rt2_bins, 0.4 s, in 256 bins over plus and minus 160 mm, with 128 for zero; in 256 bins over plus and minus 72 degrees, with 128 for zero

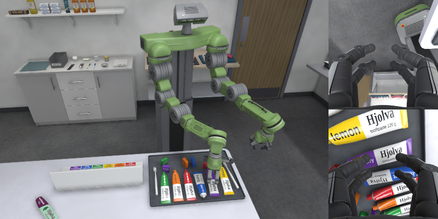R 615 -145 64, 2 0 -100, 82 -58 2, 45, tips 18 -30 146, 18 31 146, -18 31 147, -18 -31 146. L 564 194 108, -34 17 -92, -46 -89 0, 28, tips 18 22 146, 18 -22 146, -18 -22 146, -18 22 147. Base. Camera 1247 -691 1005, -77 34 -55, 41 91 -1

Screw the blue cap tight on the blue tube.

0 133 98 129 132 124 43 164 128 128 128 128 128 128 128 128 128 128 128 128 128 128 128 128 128 128 197 128 128 128 128 128 128 128 128 128 128 128 128 128 128 128
